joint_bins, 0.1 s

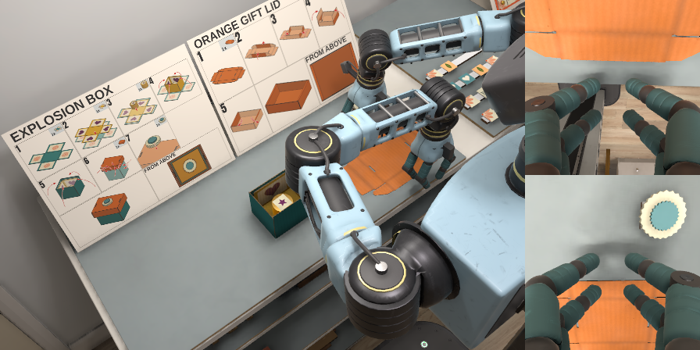R joints 83 37 -96 90 -99 78 -35, 518 -155 893, 6 0 -100, 0 -100 0, 23, tips 19 -20 131, 19 19 131, -19 19 131, -19 -20 131. L joints 81 -12 -98 83 -94 83 8, 307 -154 896, -7 0 -100, 2 -100 -1, 23, tips 19 20 131, 19 -19 131, -19 -19 131, -19 19 131. Torso joints 715. Base. Camera -110 489 1870, 53 -29 -80, -57 -82 -8

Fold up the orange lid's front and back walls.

128 128 128 128 128 128 128 54 128 128 128 128 128 128 128 128 128 128 128 128 128 127 128 127 128 128 128 53 128 128 128 128 128 128 128 128 128 128 128 128 128 128 128 128
